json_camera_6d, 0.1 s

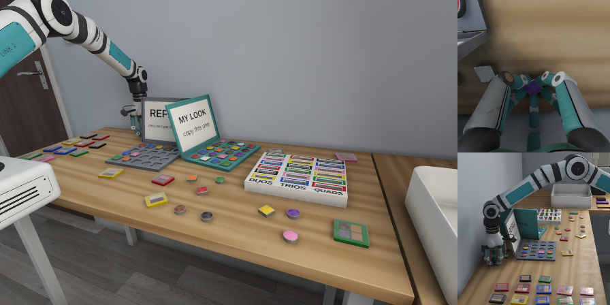R -369 -86 1077, 5 92 39, -16 -37 91, 27, tips 0 -22 147, 20 -6 146, 12 18 147, -12 18 147, -20 -7 146. Base. Camera 333, -4 -92 -38
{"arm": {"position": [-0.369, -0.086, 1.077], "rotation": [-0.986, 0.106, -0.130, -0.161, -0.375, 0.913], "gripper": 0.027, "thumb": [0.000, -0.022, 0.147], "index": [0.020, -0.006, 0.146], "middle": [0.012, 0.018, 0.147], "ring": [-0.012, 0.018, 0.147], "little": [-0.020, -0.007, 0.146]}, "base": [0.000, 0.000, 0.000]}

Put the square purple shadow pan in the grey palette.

{"arm": {"position": [-0.370, -0.087, 1.076], "rotation": [-0.986, 0.106, -0.130, -0.161, -0.376, 0.912], "gripper": 0.013, "thumb": [0.000, -0.016, 0.145], "index": [0.015, -0.005, 0.144], "middle": [0.009, 0.012, 0.144], "ring": [-0.008, 0.010, 0.144], "little": [-0.014, -0.005, 0.144]}, "base": [0.000, 0.000, 0.000]}
